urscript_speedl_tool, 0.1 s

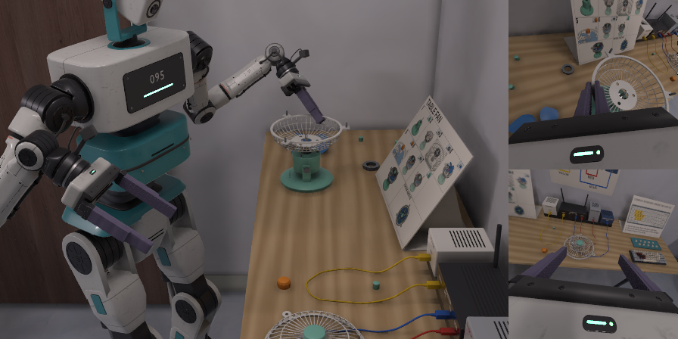R -207 595 954, 81 55 -19, -17 -9 -98, 128. L 173 743 1794, 51 68 -53, -39 -37 -84, 8. Base. Camera 917, -2 45 89, 100 5 0

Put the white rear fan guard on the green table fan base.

speedl(in_tool([0.000, 0.000, 0.000, 0.00, 0.00, 0.00]), a=5) # right
rq_move(0) # right
speedl(in_tool([-0.023, -0.016, 0.021, 0.00, 0.00, 0.00]), a=5) # left
rq_move(255) # left
set_base([0.000, 0.000, 0.00])
